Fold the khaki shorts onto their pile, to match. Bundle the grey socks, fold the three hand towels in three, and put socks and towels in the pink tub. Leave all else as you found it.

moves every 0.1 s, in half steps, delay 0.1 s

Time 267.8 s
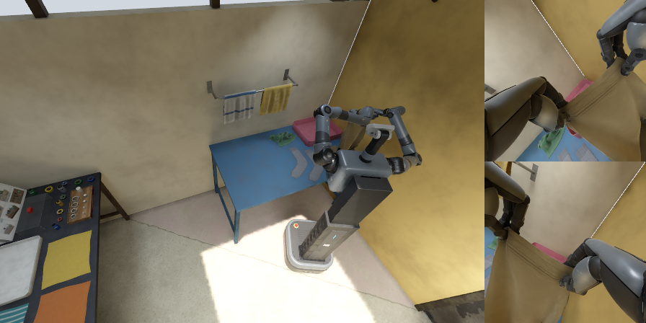C549 R764755596472595512468480593002t512537623i524552625m506558627r487547621e806760494 L729752588501599517505517402000t514458622i524448625m506446627r487452621e640700533

R496480531494506502500 L487476539494504502500
R497480533494506502500 L488476541497504502500e502500499
R496482534496504501500 L488478541497504502500e503498498
R496482534496504501500 L487478542496504501500e506502501
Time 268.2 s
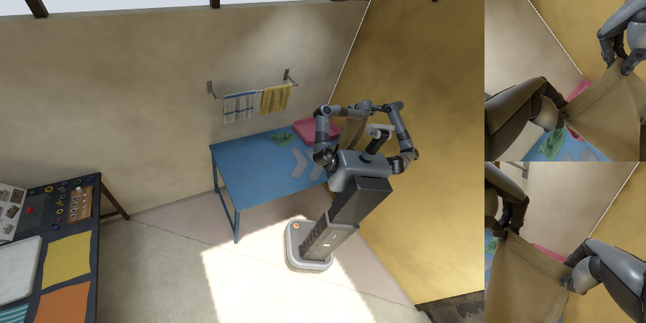C549 R762751604471595508472484595002t512537623i524552625m506558627r487547621e802756502 L727747597500599513502513401000t514458622i524448625m506446627r487452621e641700533

R496482534494506502500 L487480542496504501500e508504502
R496484534494506502500 L488482541496502501500
R497488528 L489484534496502501500
R499492520498504501500 L491488523
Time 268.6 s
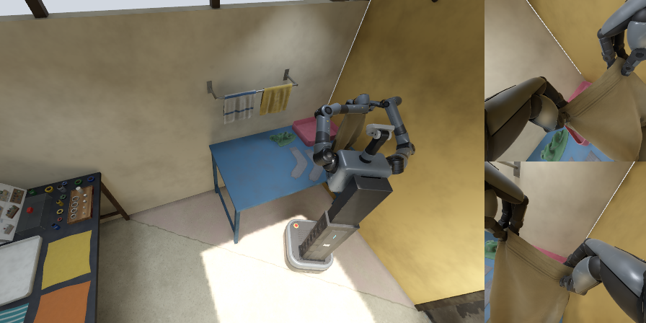C549 R760748611470595505476487596002t512537623i524552625m506558627r487547621e797751510 L725743606500600509500509400000t514458622i524448625m506446627r487452621e643701533

L495492510
L495494503501502502500
R505496497 L497496499
R505496497 L497496499500500500500
